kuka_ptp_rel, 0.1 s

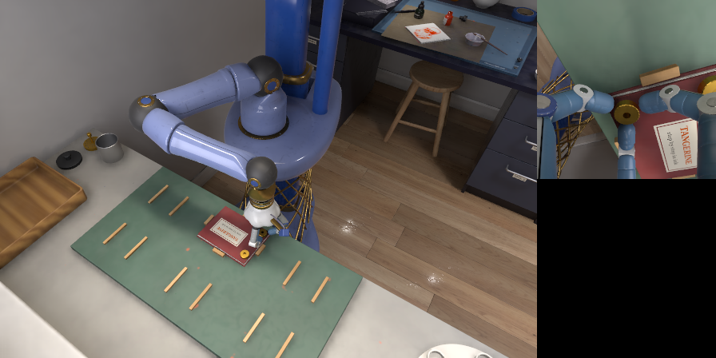R joints 43 87 85 129 90 -84 -31, 391 115 33, -1 0 -100, 44 -90 -1, 28, tips 0 -22 132, 19 11 132, -19 11 132. Torso joints 522. Base. Camera 965 325 949, -63 -21 -75, -33 95 0

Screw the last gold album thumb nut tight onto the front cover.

PTP_REL {A1 0.03, A2 -0.31, A3 -0.02, A4 -0.26, A5 0.50, A6 0.17, A7 -13.26}
GRIP(28.2)
SET_torso({t1 -1.1})
